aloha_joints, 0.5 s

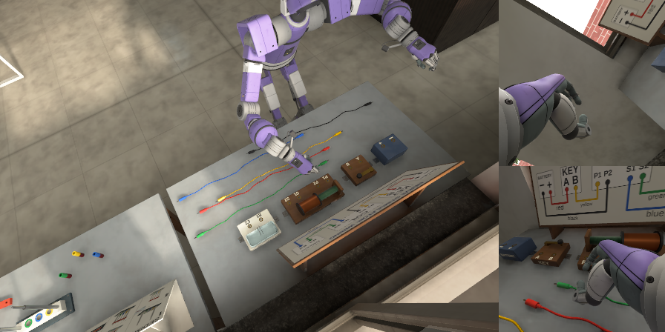R joints 61 30 -6 83 65 -69 14, 616 -213 56, -2 66 -76, 100 3 0, 13, tips 17 27 107, 17 67 107, 6 43 74, -10 40 66. L joints 59 75 -17 128 26 -66 35, 553 369 245, 50 40 -77, -87 16 -47, 14, tips 17 -27 107, 18 -67 108, 6 -44 74, -10 -40 66. Torso joints 357. Base. Camera 1036 -616 1158, -45 12 -88, 46 88 -12
[1.021, 1.312, -0.305, 2.241, 0.455, -1.157, 0.606, 0.14, 0.017, -0.027, 0.107, 0.018, -0.067, 0.108, 0.006, -0.044, 0.074, -0.010, -0.040, 0.066, 1.060, 0.528, -0.101, 1.449, 1.138, -1.209, 0.248, 0.14, 0.017, 0.027, 0.107, 0.017, 0.067, 0.107, 0.006, 0.043, 0.074, -0.010, 0.040, 0.066, 0.357, 0.000, 0.000, 0.000]

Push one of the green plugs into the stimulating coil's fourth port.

[1.022, 1.312, -0.305, 2.242, 0.455, -1.159, 0.606, 0.14, 0.017, -0.026, 0.107, 0.018, -0.067, 0.108, 0.006, -0.044, 0.074, -0.010, -0.040, 0.065, 1.023, 0.456, -0.246, 1.528, 0.874, -1.131, 0.346, 0.14, 0.017, 0.027, 0.106, 0.017, 0.066, 0.107, 0.007, 0.043, 0.074, -0.010, 0.040, 0.067, 0.357, 0.000, 0.000, 0.000]
